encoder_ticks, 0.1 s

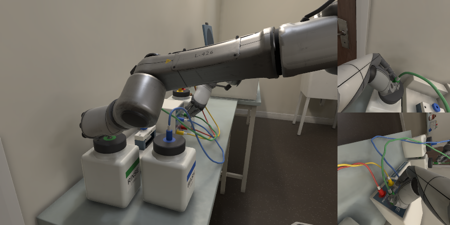R joints 60 34 -81 95 36 -48 -17, 697 -20 123, 59 -24 -77, 1 96 -29, 3, tips 16 36 133, 17 62 134, 7 49 67, -11 47 60. L joints 58 58 -64 59 122 -24 26, 837 399 219, 24 -77 -60, -93 -36 9, 3, tips 16 -36 134, 18 -63 134, 7 -48 67, -11 -47 60. Torso joints 839. Base. Camera 530 874 452, 26 -91 -33, -96 -28 0
2730,2431,1132,3130,2456,1503,1857,3,16,36,133,17,62,134,7,49,67,-11,47,60,2703,2708,1320,2714,3440,1771,2340,3,16,-36,134,18,-63,134,7,-48,67,-11,-47,60,839,0,0,2048

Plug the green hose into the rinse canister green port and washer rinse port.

2736,2426,1131,3113,2469,1512,1846,0,18,71,117,25,28,114,7,49,68,-11,47,60,2697,2699,1330,2702,3441,1766,2329,0,19,-55,127,20,-47,128,7,-48,67,-11,-47,60,839,0,0,2048
